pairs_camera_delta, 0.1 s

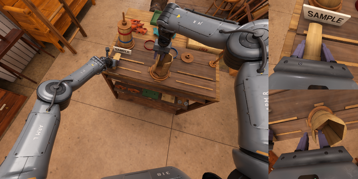R 160 -214 686, -1 36 93, 96 25 -9, 34. L -162 -237 859, 18 -33 93, 96 25 -10, 53. Base. Camera 1594, 0 -36 -93

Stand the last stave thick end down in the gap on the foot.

R: position x=+0 y=-1 z=+0 rotation rx=+0.1 ry=-0.1 rz=+0.0 | L: position x=+0 y=+0 z=+0 rotation rx=+0.1 ry=-0.1 rz=+0.0 grip=-11 | base forward=+0 left=+0 turn_left=+0.0
